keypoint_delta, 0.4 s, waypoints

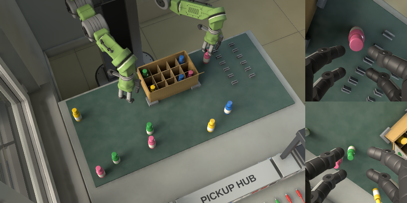R -154 1340 750, 0 100 0, 40 0 92, 31, tips 19 -23 146, 18 23 147, -18 23 147, -18 -23 147. L 236 1508 1099, 0 100 0, 60 0 80, 30, tips 18 23 146, 18 -23 146, -18 -23 147, -18 23 147. Base. Camera 1647, -4 88 47, 100 4 0

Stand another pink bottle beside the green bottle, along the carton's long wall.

R500500500499500496502500504t500500500i500500499m500500500r500501500 L499541499498500497503500504t500500500i500501500m500499500r500500500
